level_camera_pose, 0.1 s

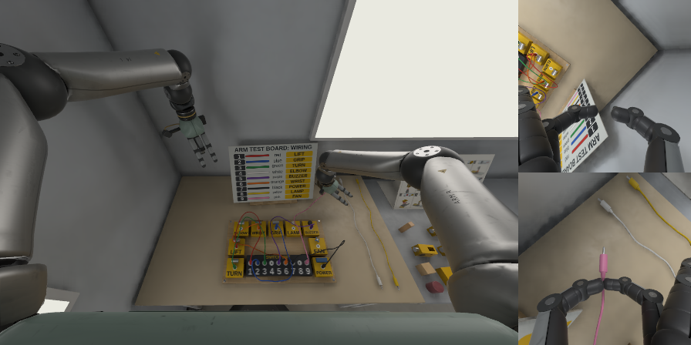R 354 733 515, 38 88 28, 75 -11 -65, 0, tips 0 -10 130, 23 103 128, 0 5 132, -23 103 128. L -239 461 523, 1 100 0, -57 0 82, 16, tips 0 18 129, 23 -103 129, 0 -16 131, -23 -103 129. Base. Head 0 49. Camera 801, 0 75 66, 100 0 0
R589683379538588528575489435000t500500500i500500500m500500500r500500500 L440615381501600500443500582016t500500500i500500500m500500500r500500500 B500500500 E500500

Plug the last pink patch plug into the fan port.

R590680376534590527572493431000t500509494m500486490r500501499 Lt500501500 E501500
